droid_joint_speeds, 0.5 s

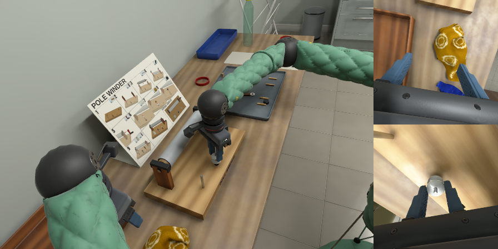R joints 89 6 -84 103 -90 95 21, 599 245 82, 1 2 -100, 97 -25 0, 31. L joints 142 95 -113 113 106 -103 -52, 546 622 258, 18 -22 -96, -96 -26 -12, 82. Torso joints 514. Base. Camera 182 702 732, 59 -50 -63, -72 -68 -13

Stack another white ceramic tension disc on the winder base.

[-0.01, -0.01, -0.03, -0.01, -0.01, 0.00, 0.00, 0.81, 0.00, 0.00, 0.00, 0.00, 0.00, 0.00, 0.00, 0.26, 0.000, 0.000, 0.000, 0.000]
